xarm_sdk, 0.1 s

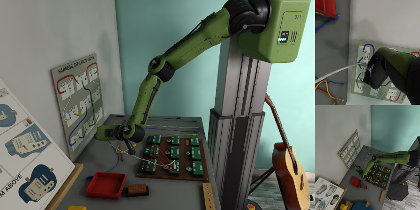R -52 -698 929, -89 -14 -44, 9 -99 13, 0, tips 17 35 106, 19 55 109, 6 44 67, -10 42 59. Base. Camera 795 -584 1412, -91 15 -38, 17 99 -2
arm.set_servo_cartesian([-52.3, -698.2, 929.1, 162.9, 62.8, -10.1])
arm.set_gripper_position(0)
arm.move_thumb(17.1, 34.8, 105.8)
arm.move_index(19.1, 54.8, 108.6)
arm.move_middle(6.2, 43.6, 66.9)
arm.move_ring(-10.0, 41.6, 59.4)
base.move(0.0, 0.0, 0.0)

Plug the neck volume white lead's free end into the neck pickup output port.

arm.set_servo_cartesian([-52.6, -696.8, 944.0, 163.9, 62.4, -9.4])
arm.move_thumb(17.1, 36.9, 104.9)
arm.move_index(19.6, 51.6, 106.7)
arm.move_middle(6.2, 43.6, 67.1)
arm.move_ring(-10.0, 42.1, 58.8)
